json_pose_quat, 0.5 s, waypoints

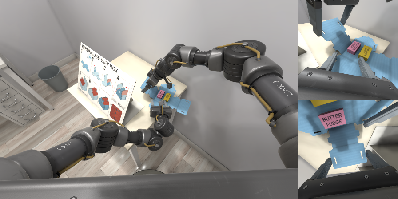R 651 -15 80, 24 43 -87, -88 48 0, 104. L 558 -73 22, 92 4 -39, -4 -98 -18, 66. Base. Camera 120 -2 692, 57 -2 -82, -4 -100 0
{"right": {"position": [0.651, -0.015, 0.080], "rotation": [0.217, -0.492, 0.833, 0.127], "gripper": 0.104}, "left": {"position": [0.558, -0.073, 0.022], "rotation": [0.065, -0.830, 0.065, -0.550], "gripper": 0.066}, "base": [0.000, 0.000, 0.000]}

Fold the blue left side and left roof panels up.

{"right": {"position": [0.628, -0.058, 0.100], "rotation": [0.275, -0.480, 0.817, 0.162], "gripper": 0.102}, "left": {"position": [0.559, -0.072, 0.019], "rotation": [0.074, -0.835, 0.071, -0.540]}}
